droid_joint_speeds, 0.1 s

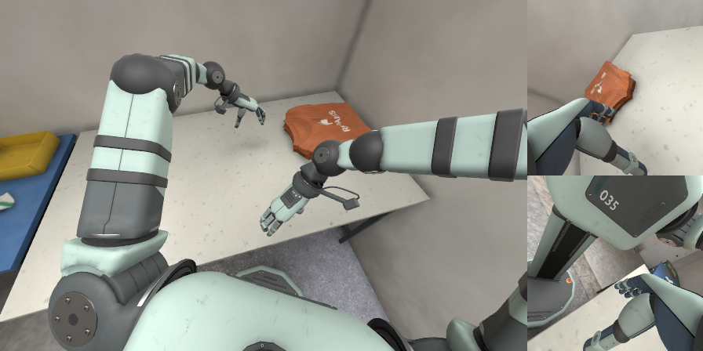R joints 142 12 43 123 -4 -43 -100, 283 7 171, 0 0 -100, -73 68 0, 81, tips 12 -11 103, 17 88 105, 3 89 106, -11 90 102. L joints 123 7 -19 61 -60 -32 -29, 614 203 174, -1 2 -100, -50 87 2, 81, tips 13 11 103, 17 -85 105, 4 -89 105, -11 -90 102. Torso joints 687. Base. Head 15 56. Camera 124 19 607, 54 14 -83, 26 -97 0

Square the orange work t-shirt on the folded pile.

[0.01, 0.00, 0.00, 0.01, 0.00, 0.00, 0.00, 0.00, 0.000, 0.000, 0.000, 0.000, 0.000, 0.000, 0.000, 0.000, 0.000, 0.000, 0.000, 0.000, 0.01, -0.01, 0.00, 0.01, 0.00, 0.00, 0.00, 0.00, 0.000, 0.000, 0.000, 0.000, 0.000, 0.000, 0.000, 0.000, 0.000, 0.000, 0.000, 0.000, 0.000, 0.004, -0.002, 0.00, 0.00, 0.00]
